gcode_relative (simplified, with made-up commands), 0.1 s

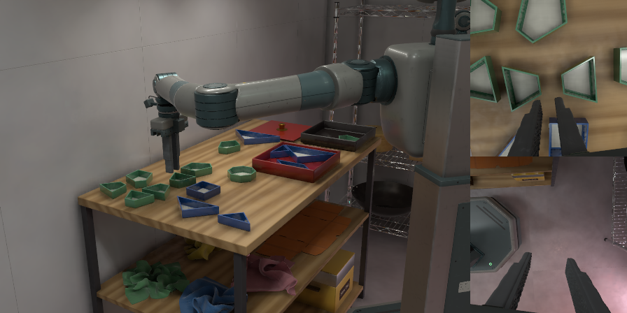R 421 -318 228, 0 0 -100, 55 -84 0, 52. L 283 735 83, 0 -1 -100, 74 -68 1, 20. Base. Camera -1235 878 637, 92 -21 -33, -22 -97 -1

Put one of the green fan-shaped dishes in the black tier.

T1 G91 G1 X0.0 Y0.3 Z0.1
T2 G91 G1 X-2.4 Y9.4 Z-0.7
